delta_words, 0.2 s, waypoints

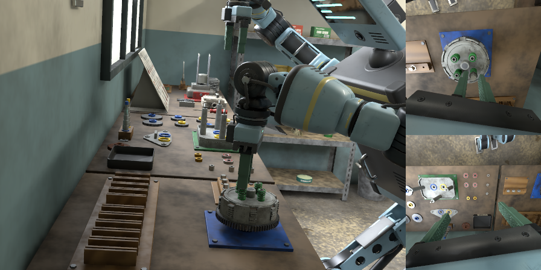R 101 72 1440, 0 100 0, 27 0 -96, 110. L 110 310 914, -1 100 1, -23 1 -97, 24. Base. Camera 434, 2 24 97, 100 -8 0

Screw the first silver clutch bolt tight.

R right 0 L right 0 ccw 28 B500500500
